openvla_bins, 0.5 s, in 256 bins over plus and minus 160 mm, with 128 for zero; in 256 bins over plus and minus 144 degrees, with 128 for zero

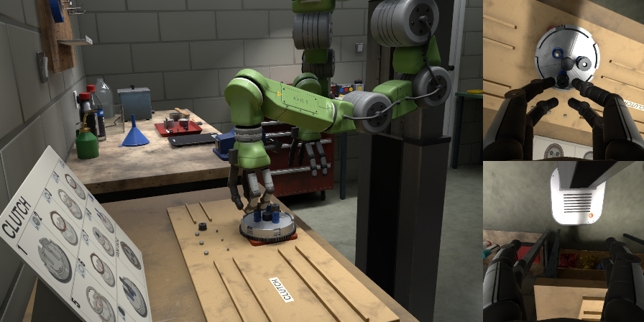R 211 20 1336, 4 96 26, 38 23 -90, 126, tips 18 -74 147, 18 74 147, -18 74 147, -18 -74 147. L 21 98 934, 4 96 26, 55 20 -81, 24, tips 18 20 146, 18 -21 147, -18 -16 145, -18 15 145. Base. Camera 430, -4 -96 -26

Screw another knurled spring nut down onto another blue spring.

128 128 128 128 128 128 255 128 128 128 128 128 128 128 128 128 128 128 128 139 129 123 126 86 117 28 128 124 127 128 132 127 128 134 128 128 123 127 128 128 128
